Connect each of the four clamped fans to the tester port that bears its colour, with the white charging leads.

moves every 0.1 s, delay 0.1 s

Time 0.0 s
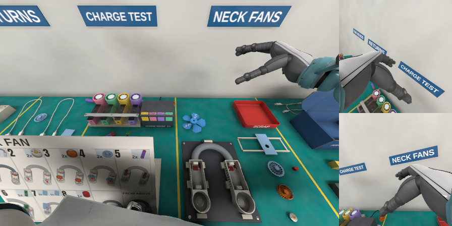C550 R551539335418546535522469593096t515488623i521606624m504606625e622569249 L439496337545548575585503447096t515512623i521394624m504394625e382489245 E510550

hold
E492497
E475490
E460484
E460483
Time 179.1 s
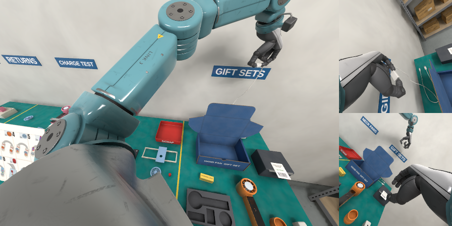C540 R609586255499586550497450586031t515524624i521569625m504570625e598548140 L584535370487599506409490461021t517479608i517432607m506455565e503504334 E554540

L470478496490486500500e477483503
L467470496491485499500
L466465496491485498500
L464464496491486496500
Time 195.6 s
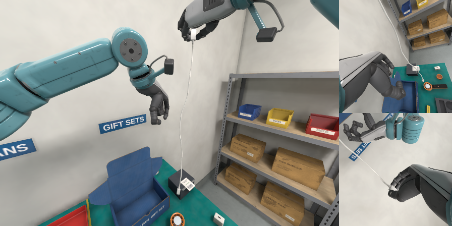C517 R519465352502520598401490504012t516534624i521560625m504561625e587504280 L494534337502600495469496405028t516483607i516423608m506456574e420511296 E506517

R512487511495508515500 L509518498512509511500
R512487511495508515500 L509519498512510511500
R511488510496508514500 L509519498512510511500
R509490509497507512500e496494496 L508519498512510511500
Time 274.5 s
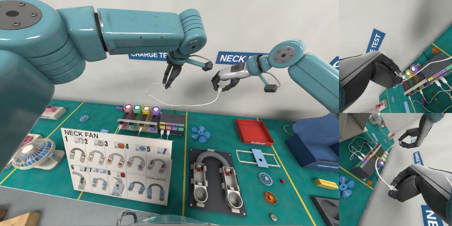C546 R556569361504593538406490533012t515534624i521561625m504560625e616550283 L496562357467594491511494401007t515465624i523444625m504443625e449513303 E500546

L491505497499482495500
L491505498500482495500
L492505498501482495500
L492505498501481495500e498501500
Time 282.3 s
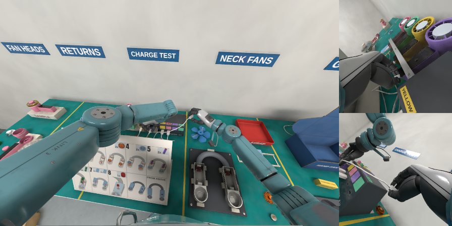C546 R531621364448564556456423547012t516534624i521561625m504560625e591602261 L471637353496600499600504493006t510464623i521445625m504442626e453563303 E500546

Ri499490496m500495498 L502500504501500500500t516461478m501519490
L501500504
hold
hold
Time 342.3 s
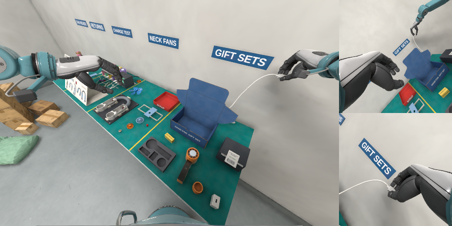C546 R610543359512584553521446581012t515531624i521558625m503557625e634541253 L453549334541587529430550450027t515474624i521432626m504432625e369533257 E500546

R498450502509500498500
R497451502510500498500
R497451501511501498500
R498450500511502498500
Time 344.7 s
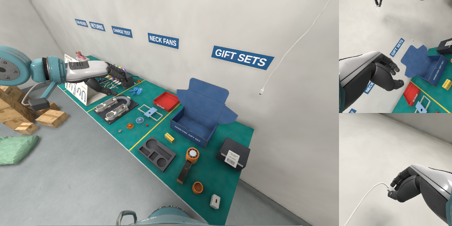C546 R608447351525522594514403519012t515531624i521558625m503557625e620525278 L456553335532587538421547460027t515474624i521432626m504432625e370533259 E500546

hold
R495496495502497497500 L504505501506503506500
R490493489504495494500 L508510502511505511500
R486493485504494493500 L510513502514506512500
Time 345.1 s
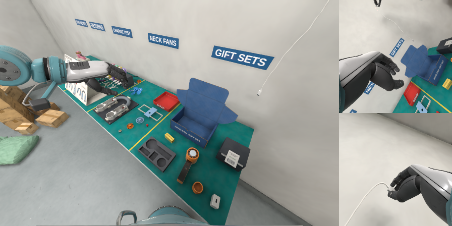C546 R607446349523519596511402517012t515531624i521558625m503557625e621525277 L457554335529586542417544465027t515474624i521432626m504432625e371533261 E500546

R482495485502493493500 L511513501515507511500
R478497486501494493500 L510514501515507510500
R475499486501494494500 L510515502515507509500
R471501486501495495500 L510515502516506509500
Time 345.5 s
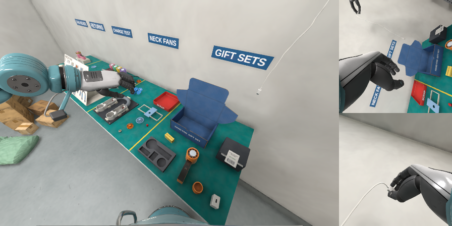C546 R597444342515514598498401514012t515531624i521558625m503557625e622525275 L462560337519578559408535484027t515474624i521432626m504432625e372534264 E500546

R469502488500495495500e500496499 L511515502517506508500
R466503490499496496500 L510516502517505507500
R465503491499496497500 L510517502517505507500
R463504494499496497500 L511517502518504506500
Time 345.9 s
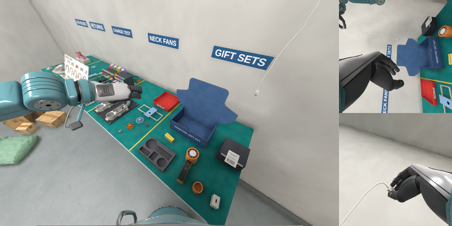C546 R583445338510513599491401514012t515531624i521558625m503557625e621523277 L466567339517563576403526499027t515474624i521432626m504432625e373539267 E500546

R464504497499496497500t502521493m501491496 L511517503518504506500
R464503500499497497500 L511517503519503505500
R465503503499497497500 L511517503519501505500
R466503506499496497500 L511519503519499505500
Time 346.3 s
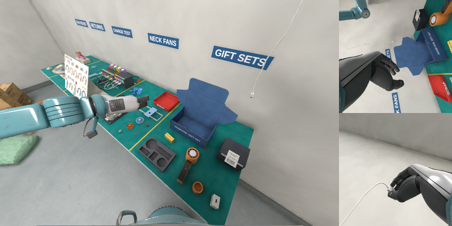C546 R569446337506514599487402515012t515531624i521558625m503557625e615520284 L470573340516545588402518508027t515474624i521432626m504432625e375551269 E500546

R467504508499496497500 L512518504520498505500
R469504510499496497500e486495512 L513518504520497505500
R470503512499496497500e485495512 L512518504519495505500
R470503513499497496500e485496512 L512517504517494505500
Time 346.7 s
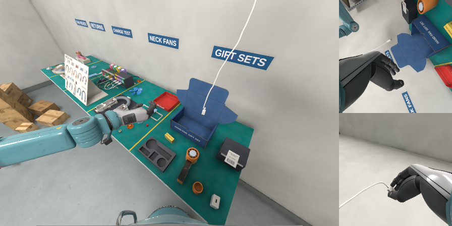C546 R554448341500516599481403515012t515531624i521558625m504557625e608518289 L476580342509517598401507508027t515474624i521432626m504432625e381568269 E500546

R470504513499497496500 L511515503515494505500
R471504513499496497500 L508512502511496504500e514521499
R471503513499496497500 L505508501507497503500
R471503514500497497500
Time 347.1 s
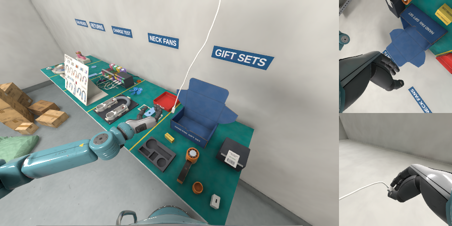C546 R541450347496517598475404516012t515531624i521558625m504557625e601516294 L479585343502501600400500502027t515474624i521432626m504432625e387578268 E500546

R471504514500497497500
R472504514499496497500 L500500500501500500500
R472504513499496497500
R471504513499496497500
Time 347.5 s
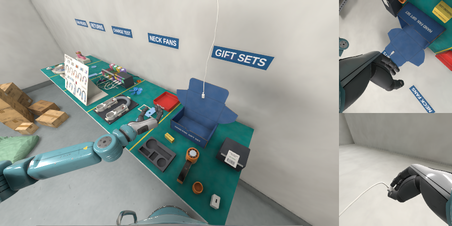C546 R528451352492518598470406515012t515531624i521558625m504557625e593515299 L479585343501500600400500501027t515474624i521432626m504432625e388579268 E500546

R471504514499496497500e482496507
R471503514499497497500e482495506
R471503513499497497500e481496506
R472503512500497497500e481498506
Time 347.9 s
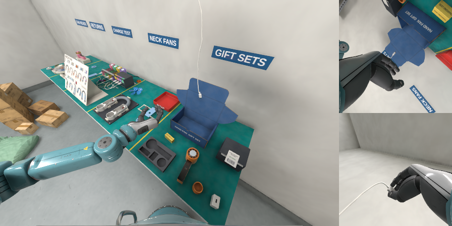C546 R517453358489520597466407516012t515531624i521558625m504557625e584514301 L479585343501500600400500501027t515474624i521432626m504432625e388579268 E500546

R473502512500497498500e481497505
R476501511
R478500509
R480500508
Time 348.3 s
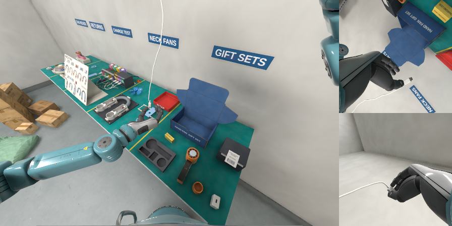C546 R505453363486521597463408515012t515531624i521558625m504557625e576512303 L479585343501500600400500501027t515474624i521432626m504432625e388579268 E500546

R481500507
R484500506
R486500506
R489500505
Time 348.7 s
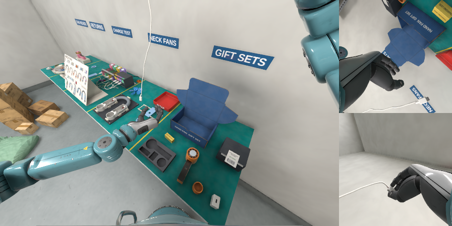C546 R498453366486521597463408515012t515531624i521558625m504557625e569512304 L479585343501500600400500501027t515474624i521432626m504432625e388579268 E500546

R491500504
R493500503
R495500502
R497500501
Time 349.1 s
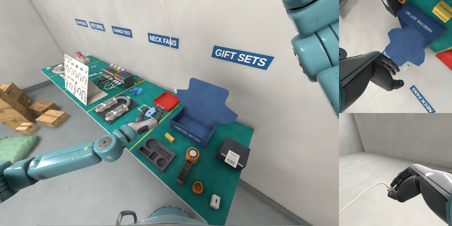C546 R495453367486521597463408515012t515531624i521558625m504557625e566511304 L479585343501500600400500501027t515474624i521432626m504432625e388579268 E500546

R498500500
hold
hold
hold
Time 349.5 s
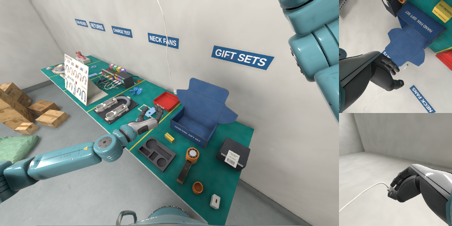C546 R494453367486521597463408515012t515531624i521558625m504557625e566511304 L479585343501500600400500501027t515474624i521432626m504432625e388579268 E500546

hold
hold
hold
hold
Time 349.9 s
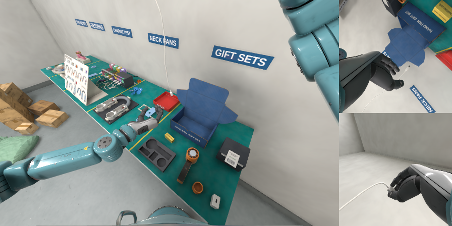C546 R494453367486521597463408515012t515531624i521558625m504557625e566511304 L479585343501500600400500501027t515474624i521432626m504432625e388579268 E500546

hold
hold
hold
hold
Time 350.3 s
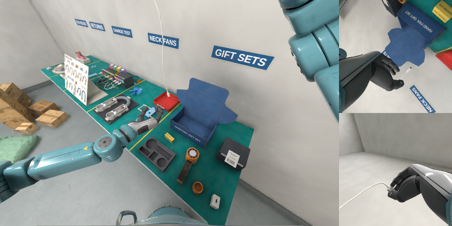C546 R494453367486521597463408515012t515531624i521558625m504557625e566511304 L479585343501500600400500501027t515474624i521432626m504432625e388579268 E500546

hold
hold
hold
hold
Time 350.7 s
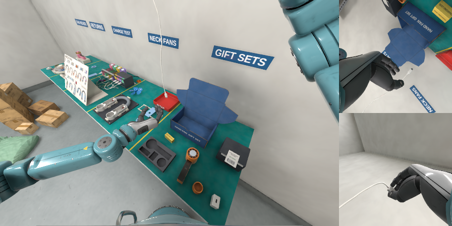C546 R494453367486521597463408515012t515531624i521558625m504557625e566511304 L479585343501500600400500501027t515474624i521432626m504432625e388579268 E500546

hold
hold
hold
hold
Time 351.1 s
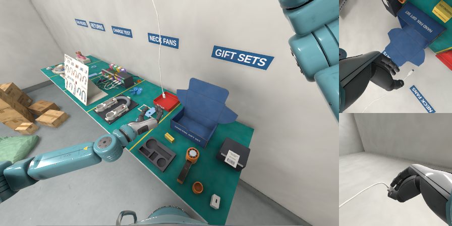C546 R494453367486521597463408515012t515531624i521558625m504557625e566511304 L479585343501500600400500501027t515474624i521432626m504432625e388579268 E500546

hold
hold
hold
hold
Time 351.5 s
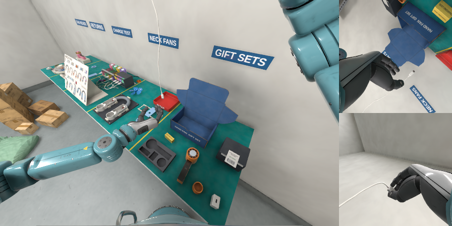C546 R494453367486521597463408515012t515531624i521558625m504557625e566511304 L479585343501500600400500501027t515474624i521432626m504432625e388579268 E500546

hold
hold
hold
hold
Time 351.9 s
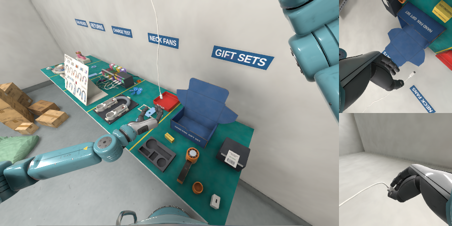C546 R494453367486521597463408515012t515531624i521558625m504557625e566511304 L479585343501500600400500501027t515474624i521432626m504432625e388579268 E500546

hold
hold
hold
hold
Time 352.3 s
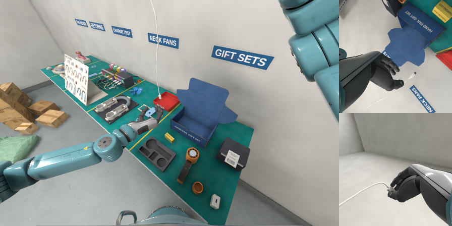C546 R494453367486521597463408515012t515531624i521558625m504557625e566511304 L479585343501500600400500501027t515474624i521432626m504432625e388579268 E500546

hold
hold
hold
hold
